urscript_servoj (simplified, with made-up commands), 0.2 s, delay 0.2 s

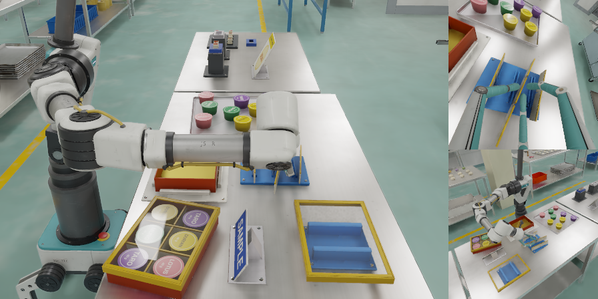R joints -64 116 77 65 -43 81 -171, 694 -327 43, 14 66 -74, 98 -21 0, 19, tips 0 -16 199, 14 8 200, -14 8 200. Torso joints 163. Base. Camera 573 -1235 598, -2 87 -50, 100 2 -1
servoj([-1.1125, 2.0296, 1.3509, 1.1340, -0.7572, 1.4166, -2.9779])
rq_move(228)
set_thumb([0.000, -0.016, 0.199])
set_index([0.014, 0.008, 0.200])
set_middle([-0.014, 0.008, 0.200])
set_torso([0.163])
set_base([0.000, 0.000, 0.0000])

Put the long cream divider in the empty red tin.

servoj([-1.0359, 2.0457, 1.2583, 1.1546, -0.7836, 1.4040, -2.9583])
set_index([0.013, 0.007, 0.200])
set_middle([-0.013, 0.008, 0.200])
set_base([0.000, 0.000, -0.0002])
